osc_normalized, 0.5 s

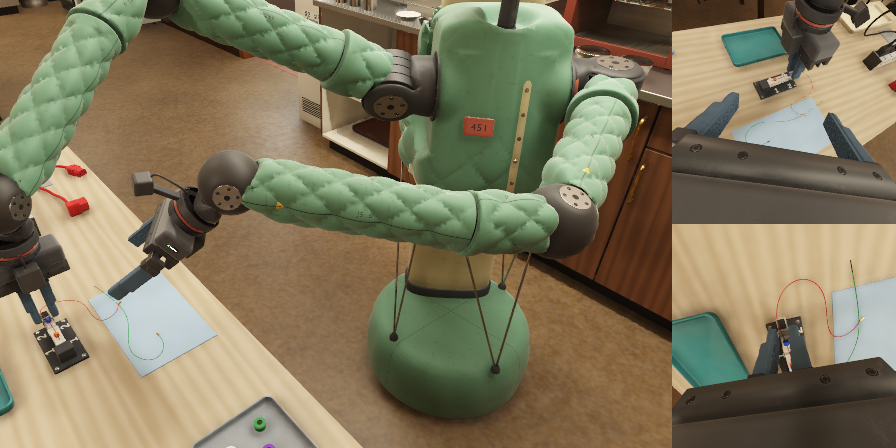R 686 -806 41, 0 0 -100, -70 71 0, 14. L 682 -642 150, 12 -77 -62, -99 -16 0, 110. Camera 1252 -299 644, -81 -5 -58, -7 100 0

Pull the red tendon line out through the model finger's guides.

[0.027, 0.028, 0.033, 0.000, 0.000, 0.000, 0.74, 0.000, 0.000, 0.000, 0.000, 0.000, 0.000, -1.00]
